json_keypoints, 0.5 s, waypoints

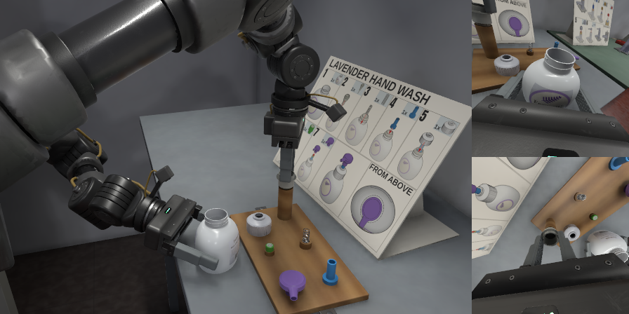R 610 -100 117, 0 0 -100, -73 -69 0, 30. L 439 -135 38, 63 -74 -26, -76 -65 0, 91. Base. Camera 145 -658 500, 48 76 -44, 85 -53 -1
{"right": {"points": [609.9, -100.1, 237.4, 627.9, -82.9, 117.4, 591.6, -117.2, 117.4]}, "left": {"points": [363.8, -47.1, 69.0, 396.7, -171.5, 38.2, 481.3, -99.2, 37.9]}, "base": [0.0, 0.0, 0.000]}

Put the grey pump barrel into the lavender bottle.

{"right": {"points": [609.7, -100.9, 273.9, 625.5, -85.6, 153.8, 593.1, -116.2, 153.9]}, "left": {"points": [363.9, -47.2, 68.4, 400.4, -168.4, 37.3, 477.8, -102.3, 37.1]}}
